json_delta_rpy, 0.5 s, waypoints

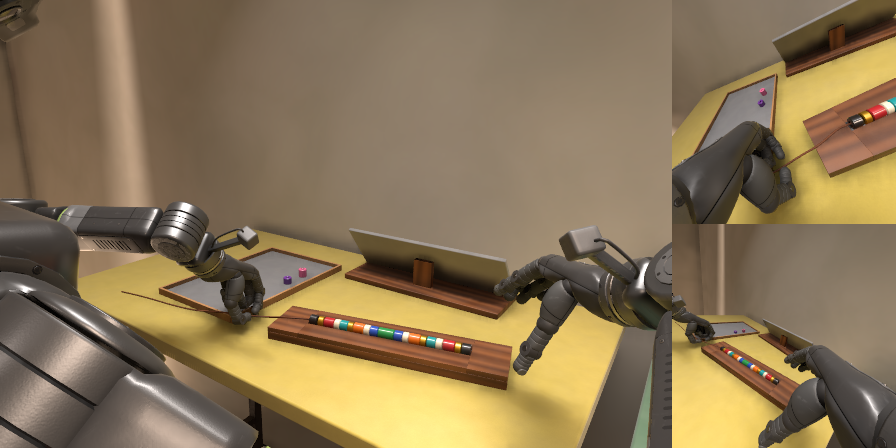R 545 -292 134, 1 58 -81, 81 47 35, 96, tips 15 -12 123, 21 106 124, 4 106 125, -13 107 122, -28 104 102. L 534 154 8, 7 -19 -98, -94 -33 0, 4, tips 17 -33 106, 18 -61 108, 6 -43 74, -10 -40 66, -22 -39 59. Base. Camera -7 -450 407, 76 59 -27, 61 -79 0

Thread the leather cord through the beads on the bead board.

{"right": {"position": {"x": 0.2, "y": -0.1, "z": -0.2}, "rotation": {"roll": -0.3, "pitch": 0.4, "yaw": -0.4}}, "left": {"position": {"x": 2.0, "y": -3.2, "z": -5.1}, "rotation": {"roll": -0.1, "pitch": -0.1, "yaw": -1.4}, "grip": 0.00, "thumb": {"thumb_x": 0.0, "thumb_y": -3.8, "thumb_z": 0.0}, "index": {"index_x": 1.5, "index_y": 9.2, "index_z": 0.3}, "middle": {"middle_x": -0.1, "middle_y": -0.2, "middle_z": -0.5}, "ring": {"ring_x": 0.4, "ring_y": 0.9, "ring_z": -0.8}, "little": {"little_x": 0.3, "little_y": 0.8, "little_z": -0.7}}, "base": {"forward": -0.1, "left": 0.1, "turn_left": 0.0}}
